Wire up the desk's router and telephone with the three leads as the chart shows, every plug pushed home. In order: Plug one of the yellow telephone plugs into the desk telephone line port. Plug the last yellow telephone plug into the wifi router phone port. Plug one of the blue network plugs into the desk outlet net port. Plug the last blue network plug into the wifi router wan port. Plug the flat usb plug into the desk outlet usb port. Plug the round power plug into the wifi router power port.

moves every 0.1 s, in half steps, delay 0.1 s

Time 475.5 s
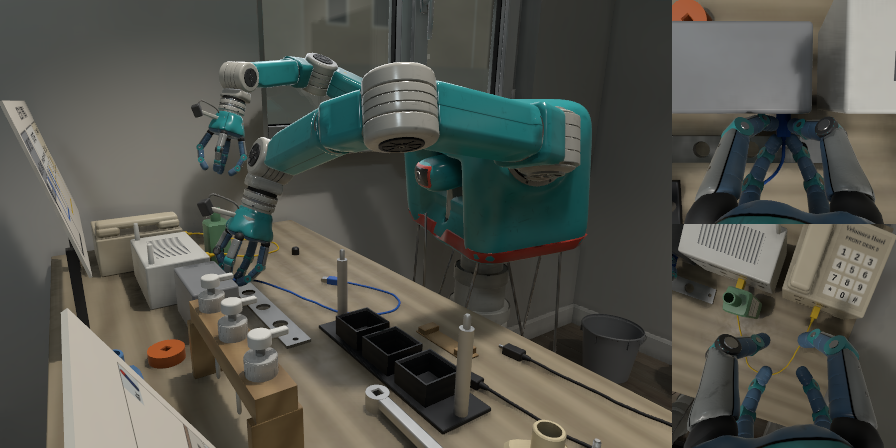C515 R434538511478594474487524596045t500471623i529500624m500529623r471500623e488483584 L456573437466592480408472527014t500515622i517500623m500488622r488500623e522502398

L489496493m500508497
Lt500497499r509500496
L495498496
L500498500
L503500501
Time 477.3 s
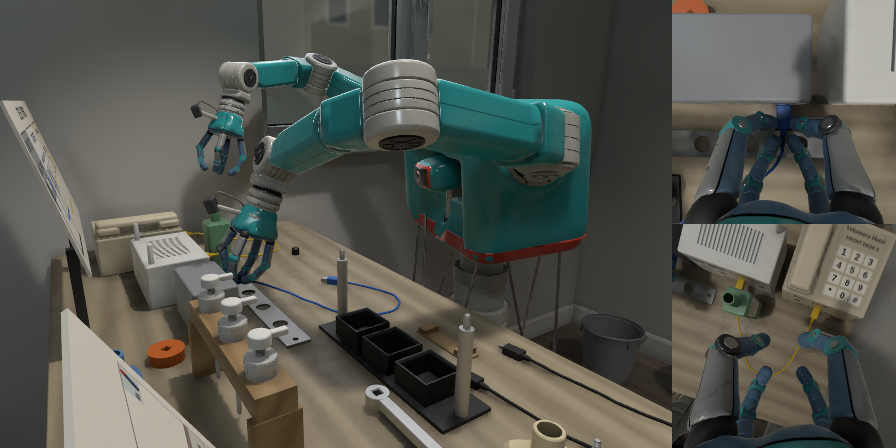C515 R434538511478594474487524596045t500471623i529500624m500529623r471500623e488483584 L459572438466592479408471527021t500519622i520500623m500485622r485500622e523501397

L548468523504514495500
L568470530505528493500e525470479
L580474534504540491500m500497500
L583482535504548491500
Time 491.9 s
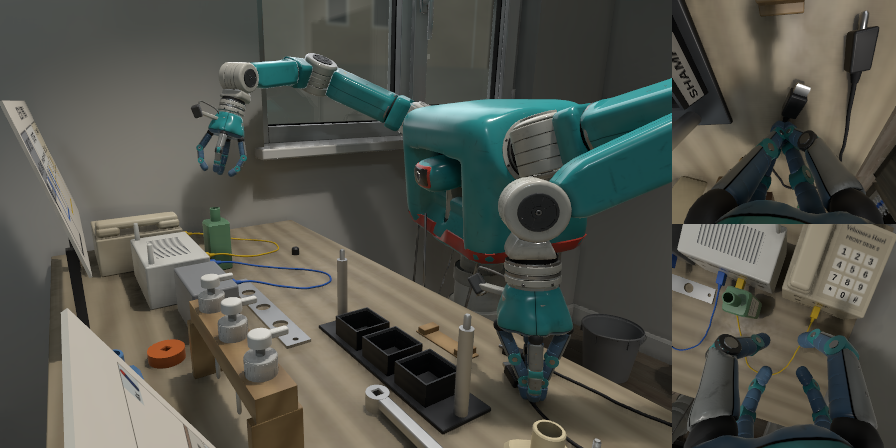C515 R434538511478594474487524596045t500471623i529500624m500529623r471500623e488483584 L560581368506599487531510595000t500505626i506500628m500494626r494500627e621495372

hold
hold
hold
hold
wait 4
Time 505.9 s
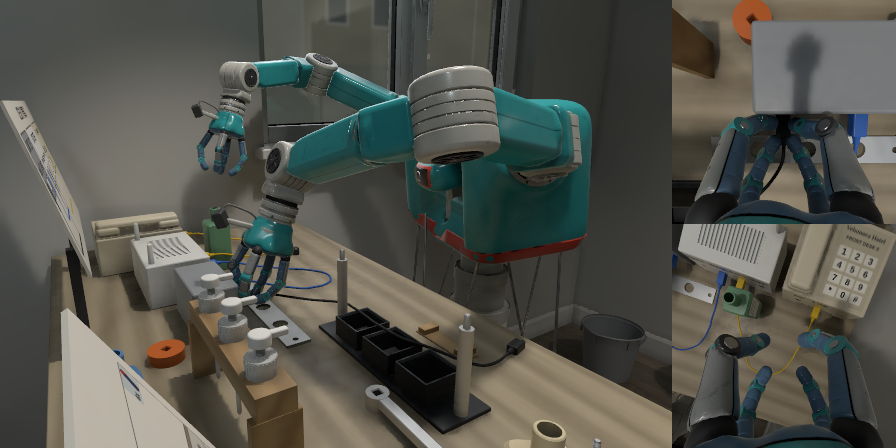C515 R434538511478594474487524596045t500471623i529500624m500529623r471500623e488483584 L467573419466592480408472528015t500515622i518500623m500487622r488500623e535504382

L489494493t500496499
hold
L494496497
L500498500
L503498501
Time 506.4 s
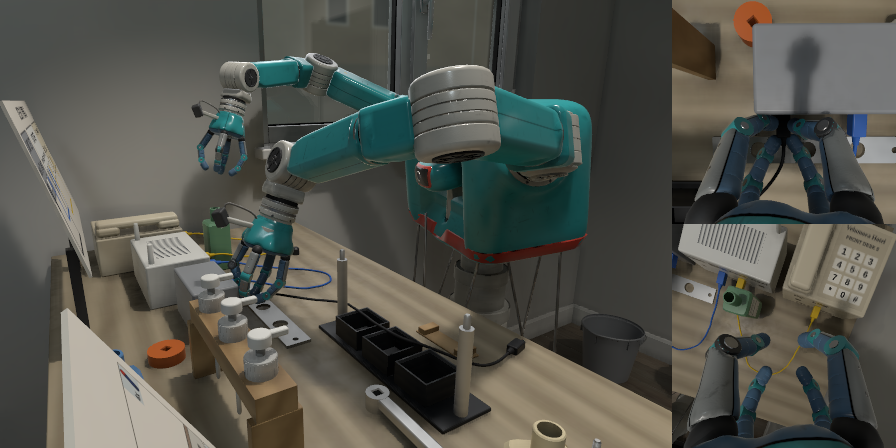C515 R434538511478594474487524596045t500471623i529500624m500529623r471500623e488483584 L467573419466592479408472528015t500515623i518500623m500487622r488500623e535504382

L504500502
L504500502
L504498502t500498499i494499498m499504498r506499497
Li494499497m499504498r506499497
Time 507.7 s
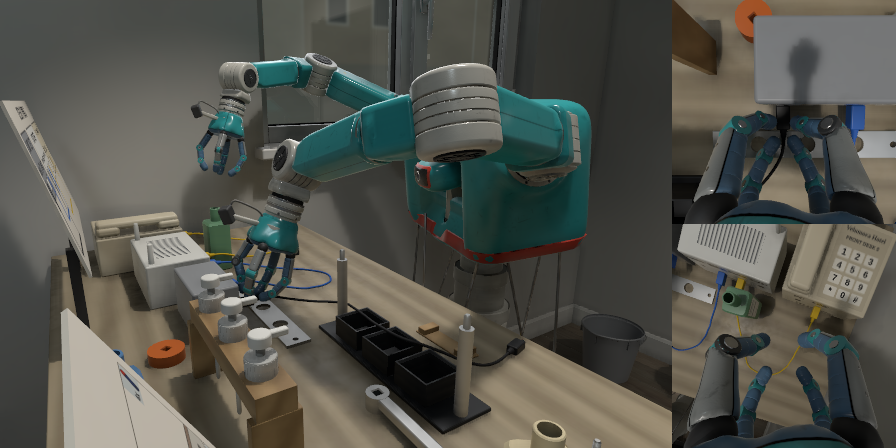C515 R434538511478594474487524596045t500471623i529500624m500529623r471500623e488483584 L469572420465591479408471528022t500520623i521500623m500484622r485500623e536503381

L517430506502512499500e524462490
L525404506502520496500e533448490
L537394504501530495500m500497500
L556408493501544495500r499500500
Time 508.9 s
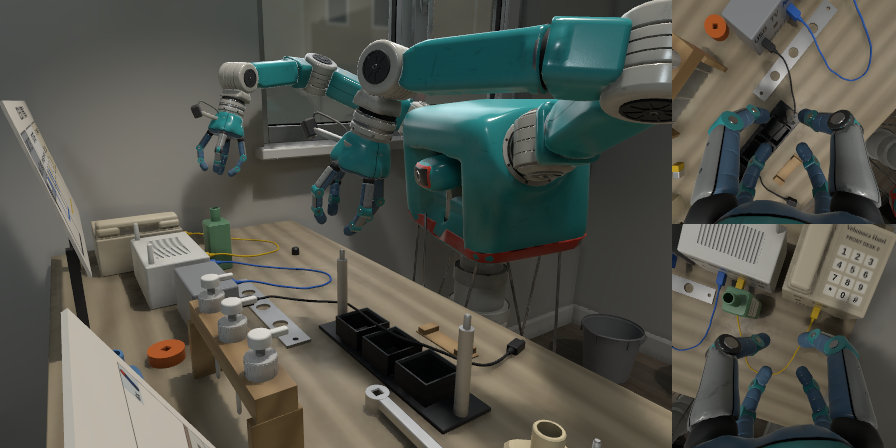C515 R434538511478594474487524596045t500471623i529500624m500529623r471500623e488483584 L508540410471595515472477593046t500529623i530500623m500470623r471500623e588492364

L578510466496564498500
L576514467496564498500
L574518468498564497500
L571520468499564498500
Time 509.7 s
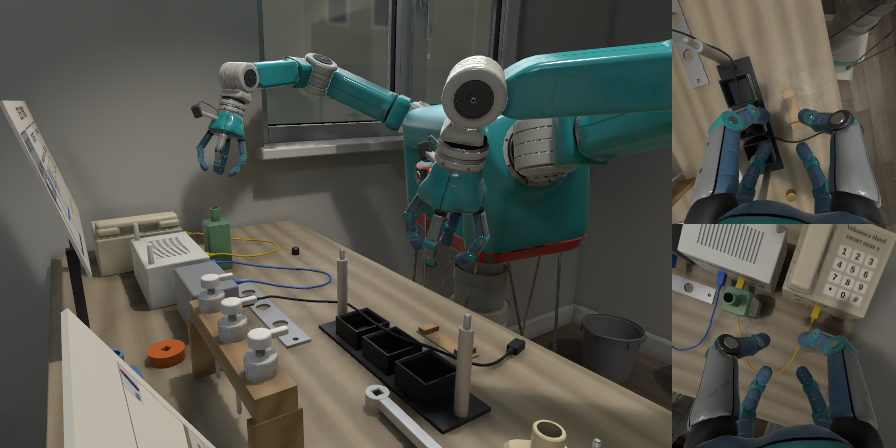C515 R434538511478594474487524596045t500471623i529500624m500529623r471500623e488483584 L539549397494596527556481580046t500529623i530500623m500470623r471500623e613494368

L567532475496564500500
L565536481497564502500
L562542487497564502500e529508513
L552556502496564500500
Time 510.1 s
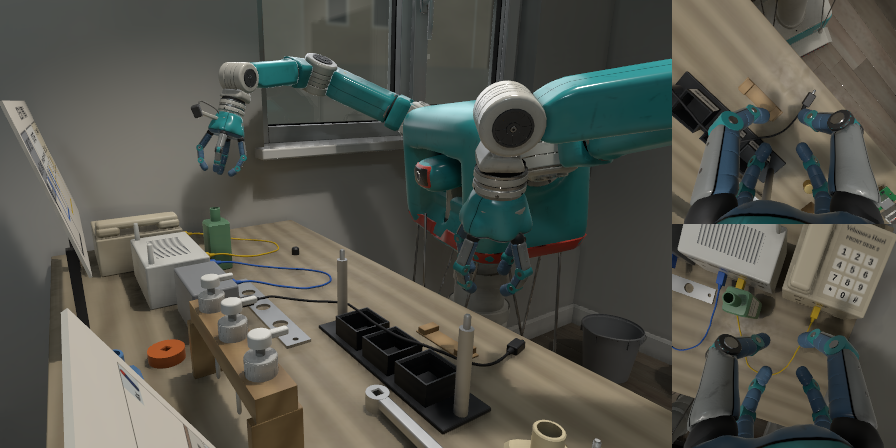C515 R434538511478594474487524596045t500471623i529500624m500529623r471500623e488483584 L554557391507597524588482545046t500529623i530500623m500470623r471500623e622495372

L541566515497560502500
L527560523497546502500
L514544524497530502500
L506522515498514501500
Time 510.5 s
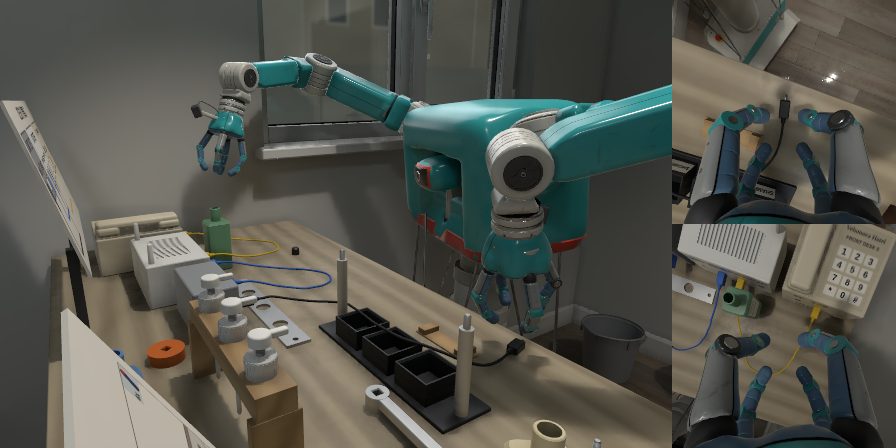C515 R434538511478594474487524596045t500471623i529500624m500529623r471500623e488483584 L563570393515597517599484505046t500529623i530500623m500470623r471500623e623495373

hold
L500498500
hold
L502500499t500496500i495500499m500503500r504500500
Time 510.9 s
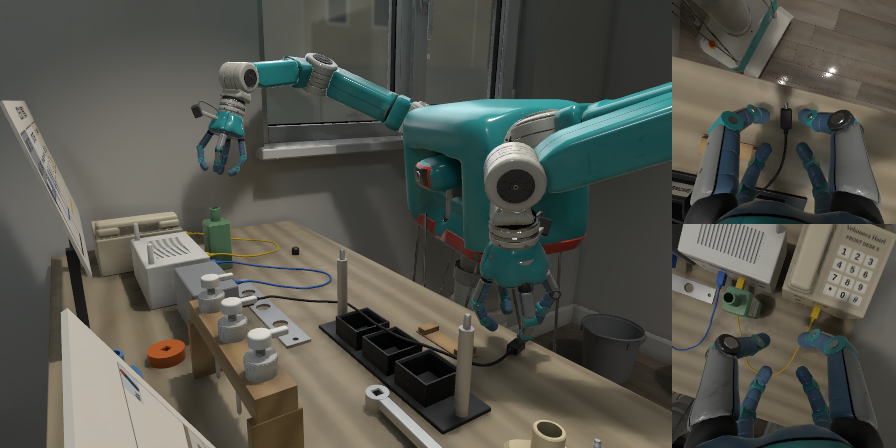C515 R434538511478594474487524596045t500471623i529500624m500529623r471500623e488483584 L564573395516598515599484499046t500529623i530500623m500470623r471500623e621495372

L503516494i494500499m500504500r505500500
L506532490500502500500t500496500i494500500m500504500
L505536493t500496500i495500500m500504500r505500500
L502530496t500496500i496500500m500504500r505500500
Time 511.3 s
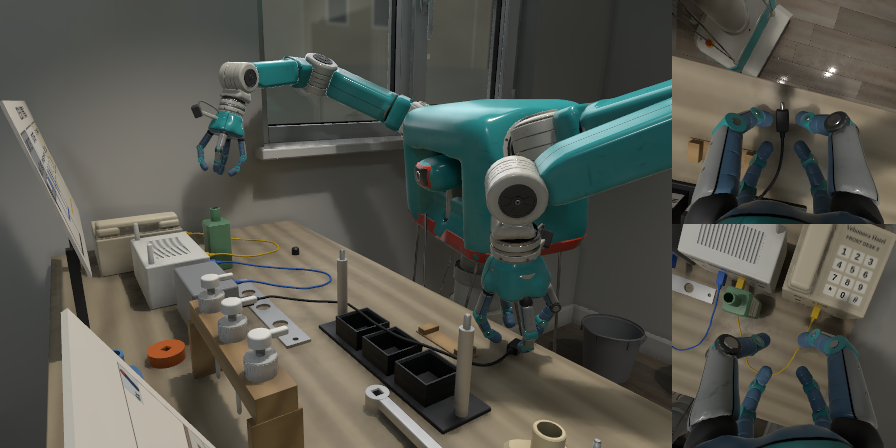C515 R434538511478594474487524596045t500471623i529500624m500529623r471500623e488483584 L564579394516598515599484498038t500525623i524500623m500474623r475500623e619495371

L502520499t500496500i495500500m500504500r505500500
L500510500t500496500i495500500m500504500r505500500
L500506500t500496500i501500500m500504500r505500500
Lt500496500i502500500m500503501r504500500
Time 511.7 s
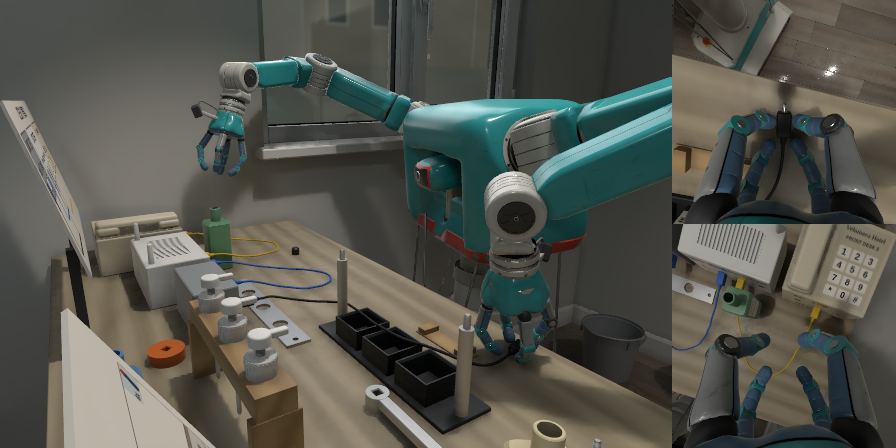C515 R434538511478594474487524596045t500471623i529500624m500529623r471500623e488483584 L564582393515598515599485498029t500521623i520500623m500478622r481500623e617495370

L504506500t500501500m500503501r504500501
Lm500503501r503500501
Lt500502500m500502501r503500501
Lm500502501r503500501
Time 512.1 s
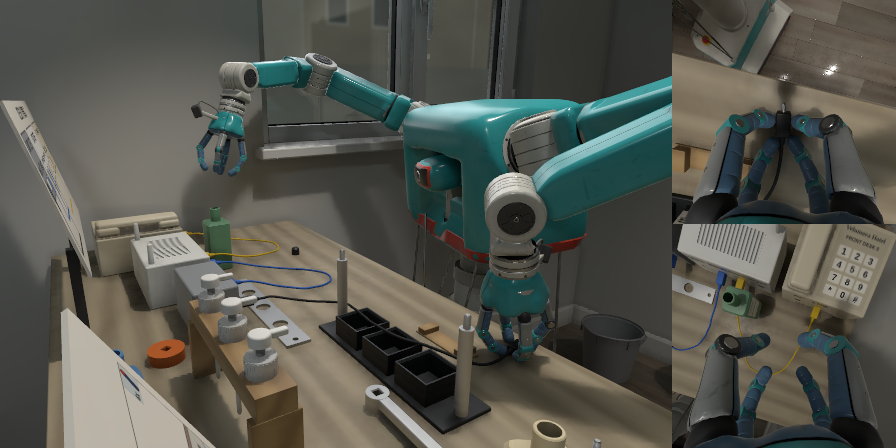C515 R434538511478594474487524596045t500471623i529500624m500529623r471500623e488483584 L564583393515598515599485498024t500521623i522500623m500484622r487500622e617495370

Lm500502501r503500501
Lm500502501r503500501
L504504502t500498499i497500499m500501500r501500499
Lt500495498i491500497m500505498r505500497
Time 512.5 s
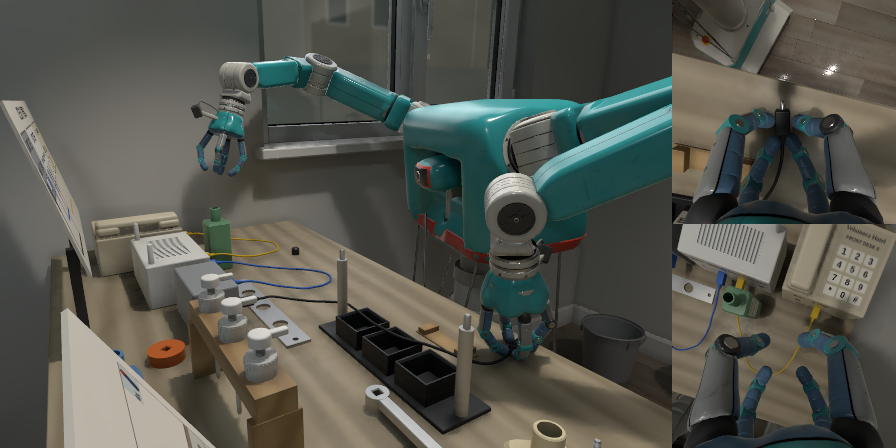C515 R434538511478594474487524596045t500471623i529500624m500529623r471500623e488483584 L564583393515598515599485498022t500521623i522500623m500486622r490500623e617495370

Lt500491496i486500494m500510495r511500494
Lt500492497i487500495m500510495r511500494
hold
L504498502
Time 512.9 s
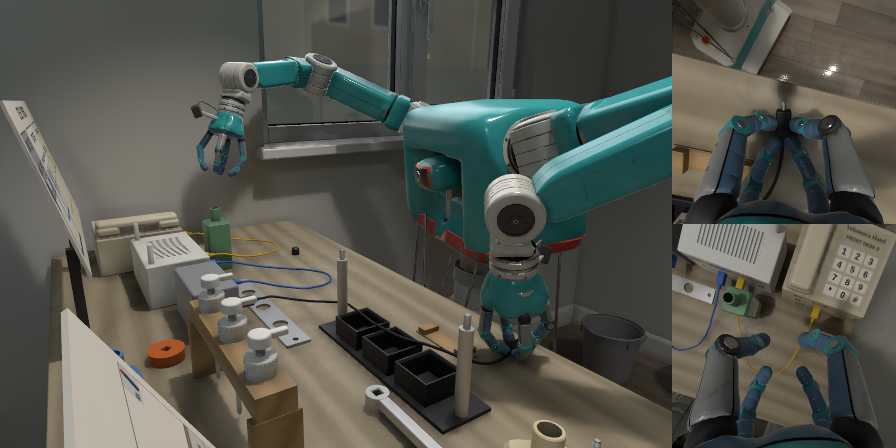C515 R434538511478594474487524596045t500471623i529500624m500529623r471500623e488483584 L564583393515598515599485498016t500517622i519500622m500487621r491500621e617495370

L503492501
L500470500500494500500t500494497i489500495
L497444499500484500500e534504515
L493420500500474500500e543506519
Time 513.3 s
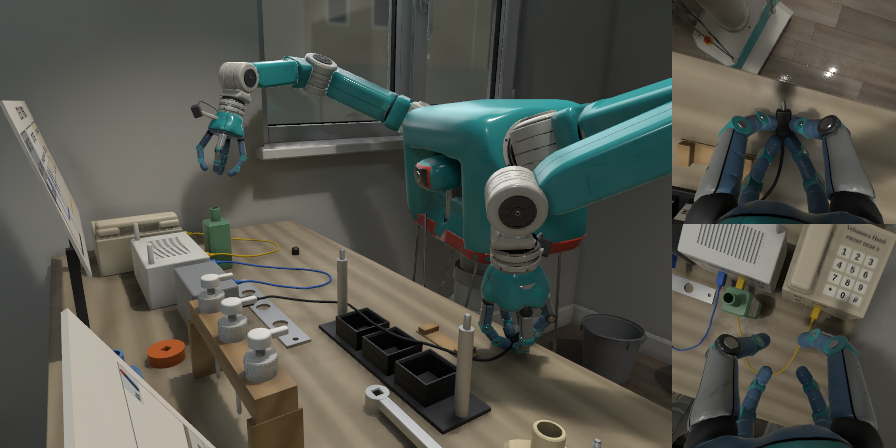C515 R434538511478594474487524596045t500471623i529500624m500529623r471500623e488483584 L564579393515598515599484501016t500517622i518500622m500487621r491500622e618494371

L487404498500466500500e538506517
L474406506500458500500
L459418517502454499500
L446436527502452499500
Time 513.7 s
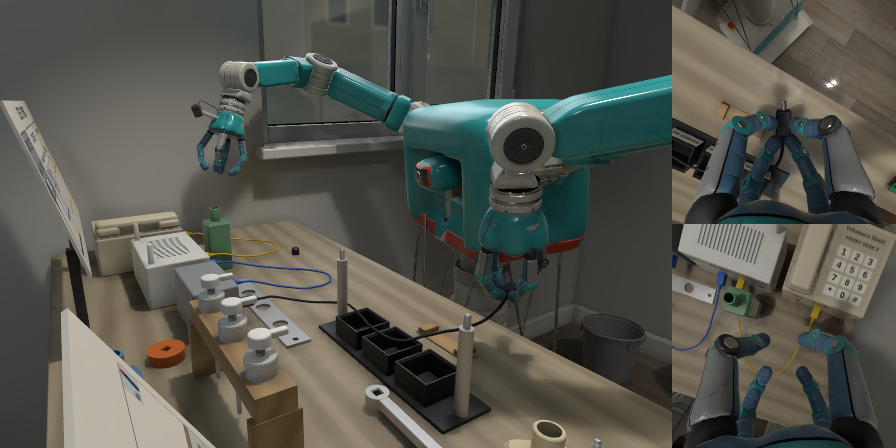C515 R434538511478594474487524596045t500471623i529500624m500529623r471500623e488483584 L559560394510598519595485529016t500517622i518500622m500487621r491500622e625496374

L439448534500448500500
L436458537500448500500
L433466539500448500500
L433474544500448500500
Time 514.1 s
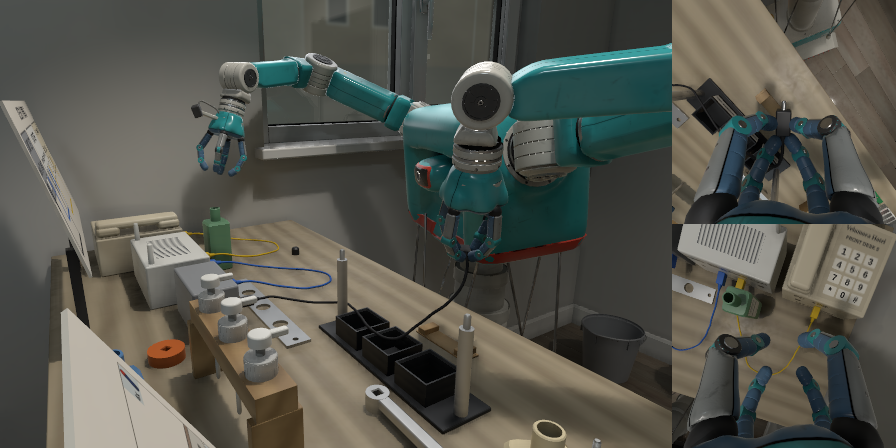C515 R434538511478594474487524596045t500471623i529500624m500529623r471500623e488483584 L545549402502598521577485562016t500517622i518500622m500487621r491500622e615494369

L433480548500448500500
L438484552500448500500
L438488557500446500500
L440494560500448500500
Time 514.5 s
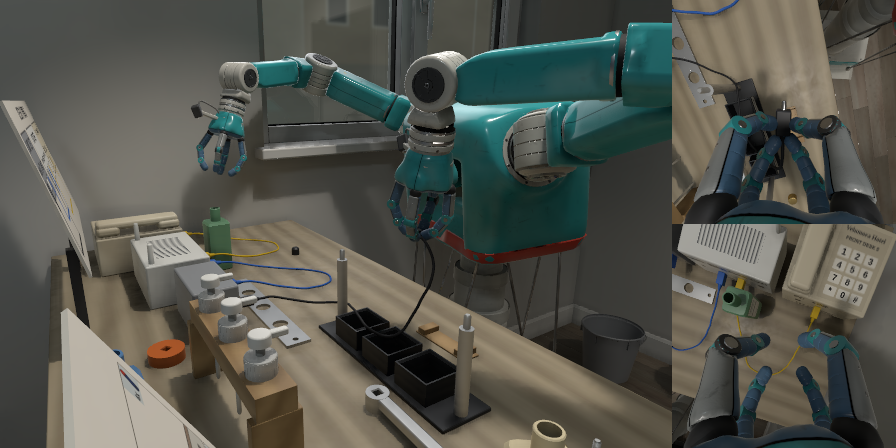C515 R434538511478594474487524596045t500471623i529500624m500529623r471500623e488483584 L528545414493598520542485589016t500517622i518500622m500487621r491500622e593493365

L442498564500448500500e409490502
L444500567501448502500e406484513
L447502568501448502500
L450506569500450500500
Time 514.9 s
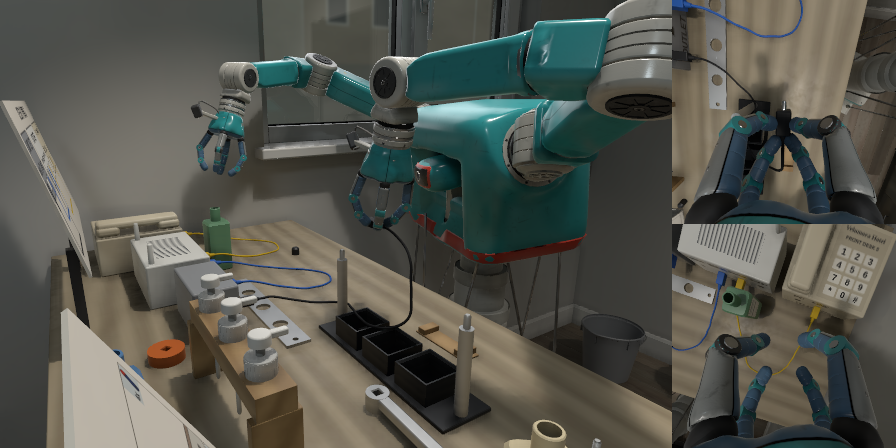C515 R434538511478594474487524596045t500471623i529500624m500529623r471500623e488483584 L515546429485598516505485599016t500517622i518500622m500487621r491500622e572490367

L449510571500450500500
L450512573500448500500
L450512573500448500500
L448514570498450501500
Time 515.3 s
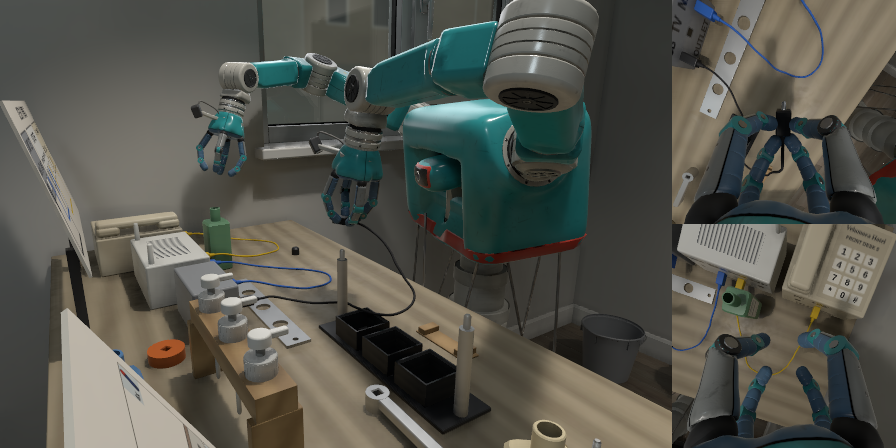C515 R434538511478594474487524596045t500471623i529500624m500529623r471500623e488483584 L505548443481598510472485595016t500517622i518500622m500487621r491500622e554489374

L445516569498450501500e412490572
L442520564501448502500e422494573
L438524557501448502500e429504574
L435530547500450500500
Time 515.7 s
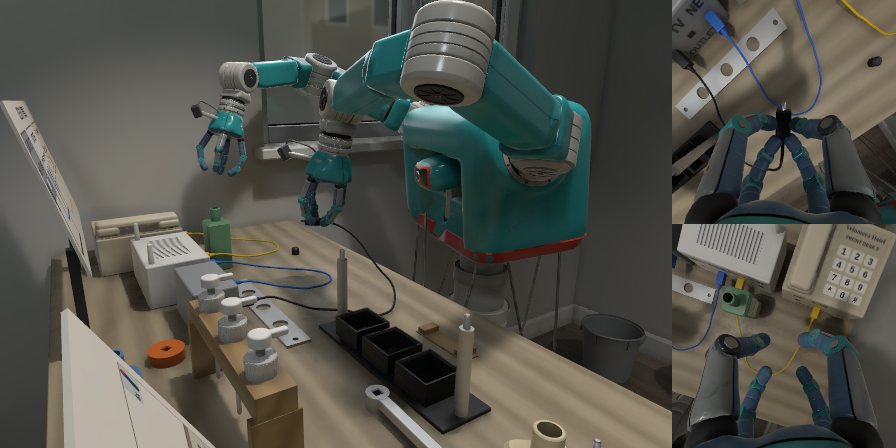C515 R434538511478594474487524596045t500471623i529500624m500529623r471500623e488482584 L490554459479598501435485574016t500517622i518500622m500487621r490500622e531488393

L427534538500450500500
L422540520499452503500
L419548501499456503500
L418552483501462502500
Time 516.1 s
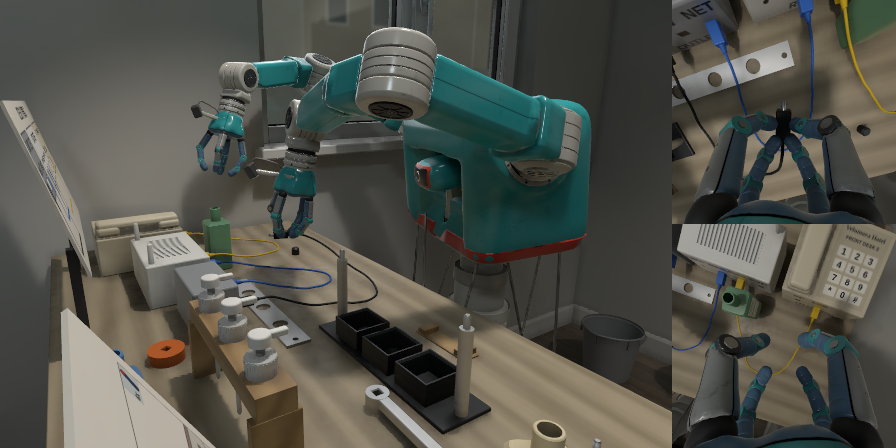C515 R434538511478594474487524596045t500471623i529500624m500529623r471500623e488483584 L473563463480598493413485546016t500517622i518500622m500487621r490500622e520494406

L418554474500464500500
L431546478498472501500
L451530484499480503500
L476514491
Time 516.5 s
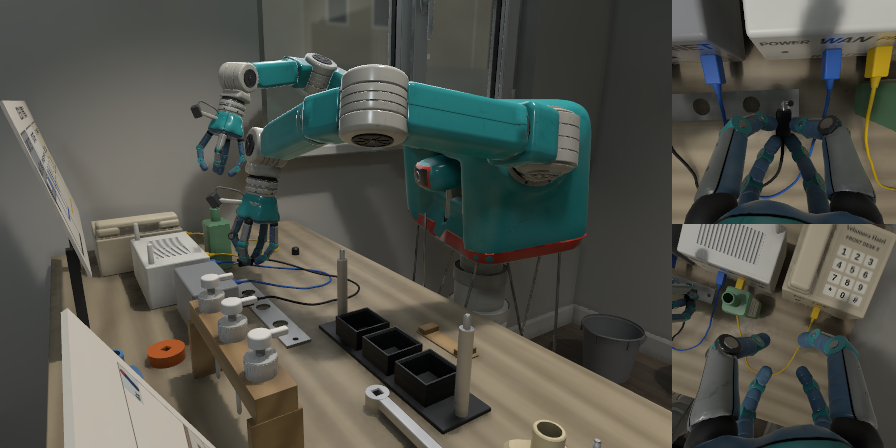C515 R434538511478594474487524596045t500471623i529500624m500529623r471500623e488483584 L459573459482598489405486528016t500517622i518500622m500487621r490500622e516502411

L494502497501496502500
hold
hold
hold
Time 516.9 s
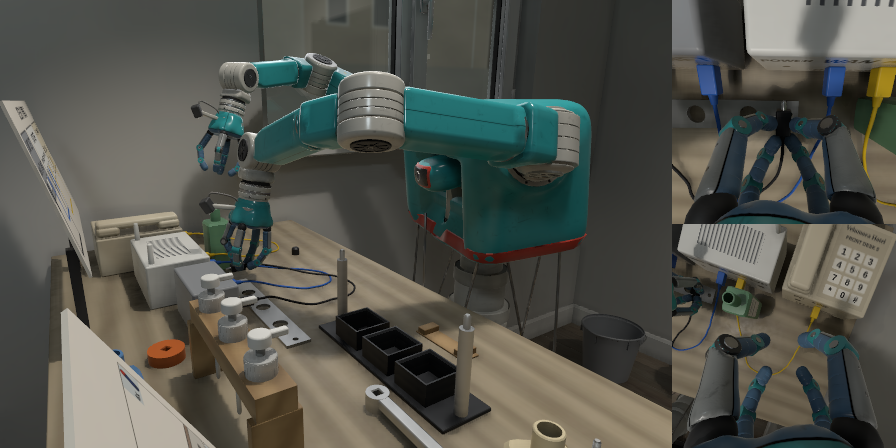C515 R434538511478594474487524596045t500471623i529500624m500529623r471500623e488483584 L457574458482598489404485524016t500517622i518500622m500487621r490500622e515504413

hold
hold
hold
hold
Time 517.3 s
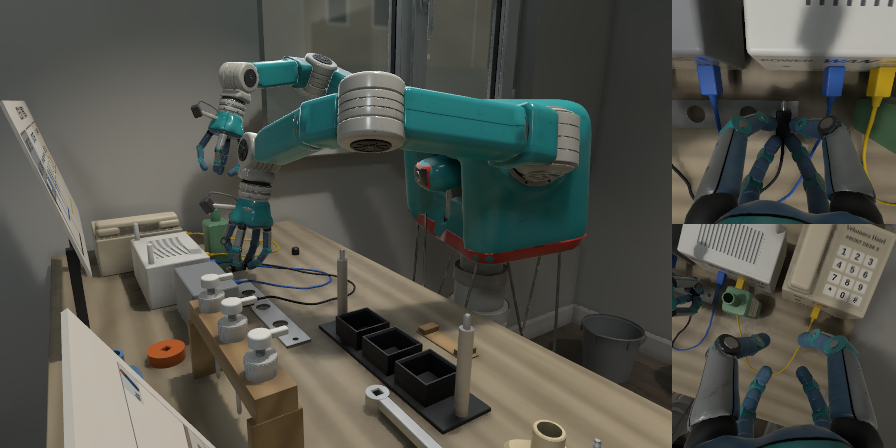C515 R434538511478594474487524596045t500471623i529500624m500529623r471500623e488483584 L457574458481598489404485524016t500517622i518500622m500487621r490500622e515504413

L488496495
L475496489500498500500
L471498487
L473498486498498501500
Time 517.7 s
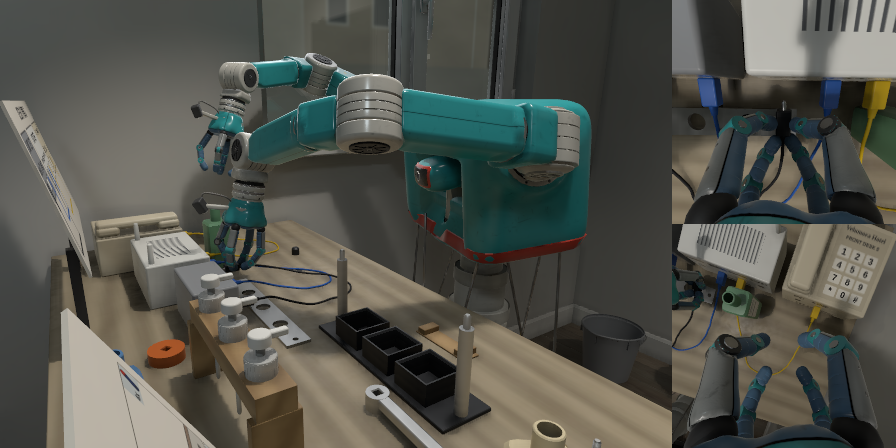C515 R434538511478594474487524596045t500471623i529500624m500529623r471500623e488483584 L453574457482598489404485523016t500517622i518500622m500487621r490500622e514505414

L482496489
L489496493
L492496493
L494496497
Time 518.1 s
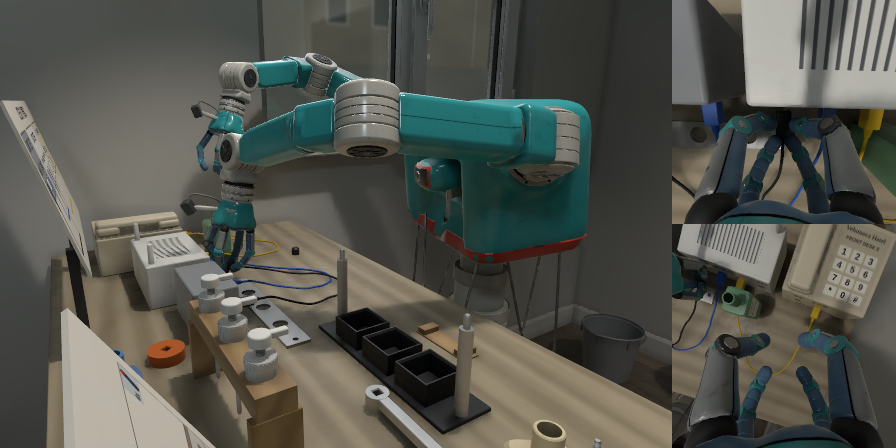C515 R434538511478594474487524596045t500471623i529500624m500529623r471500623e488483584 L449574454482598488404485523016t500517622i518500622m500487621r490500622e513506415

L496496498
hold
hold
L496496498499500503500
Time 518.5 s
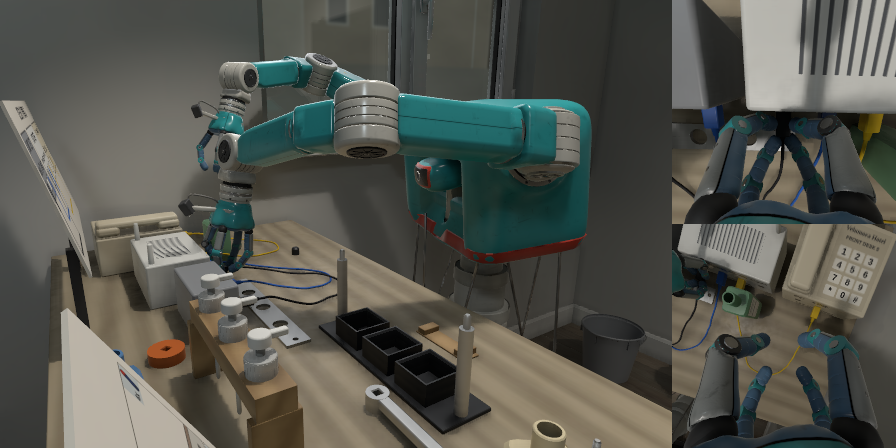C515 R434538511478594474487524596045t500471623i529500624m500529623r471500623e488483584 L449574454482598488404485523016t500517622i518500622m500487621r490500622e513506416

L493494495497500506500t500495498i491500496m500508497r509500496
L492494493494500513500t500496498m500507497r508500496
L492492493491500517500t500496499i492500497m500506498
L492490493489500518500r508500496
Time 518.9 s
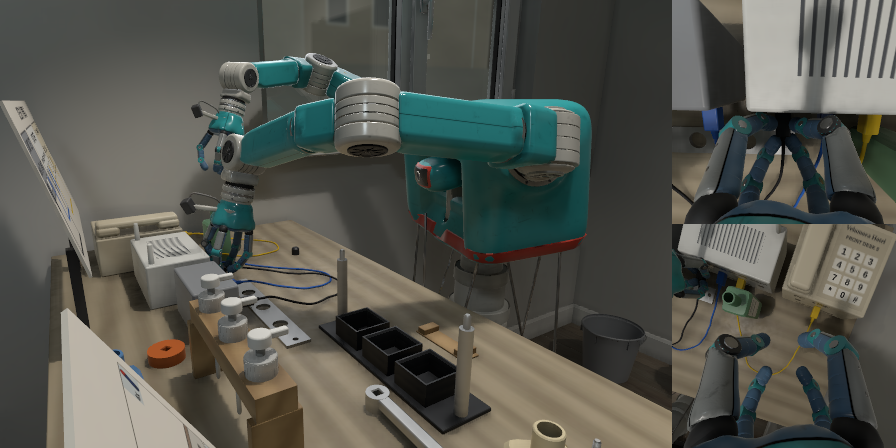C515 R434538511478594474487524596045t500471623i529500624m500529623r471500623e488483584 L448574454475596485405479524016t500517622i518500622m500487621r490500622e514505415

L489490493489500520500i493500497
L488492491491500517500r509500496e500486504
L487492489
L487494489498498504500
